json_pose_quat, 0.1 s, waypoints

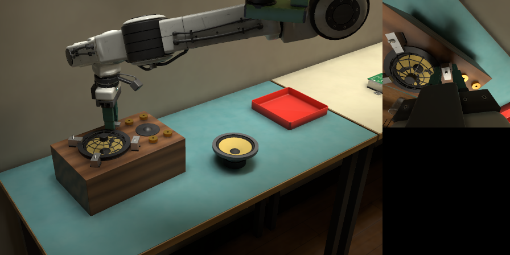R 896 -117 951, 0 0 -100, 18 -98 0, 29. Base. Camera 329 967 1650, 25 -82 -51, -96 -29 0
{"arm": {"position": [0.896, -0.117, 0.951], "rotation": [0.001, 0.996, 0.093, 0.001], "gripper": 0.029}, "base": [0.000, 0.000, 0.000]}

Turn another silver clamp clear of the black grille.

{"arm": {"position": [0.896, -0.116, 0.956], "rotation": [-0.001, 0.996, 0.087, -0.001]}}
